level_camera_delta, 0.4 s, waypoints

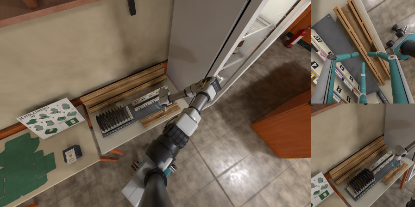R 61 1168 501, 0 100 0, -53 0 -85, 33, tips 0 -23 200, 20 12 200, -20 11 200. Base. Head -49 64. Camera 1269, 0 90 43, 100 0 0

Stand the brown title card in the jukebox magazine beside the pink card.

R506533437501499501501t500500500i500500500m500500500 B500500500 E501500
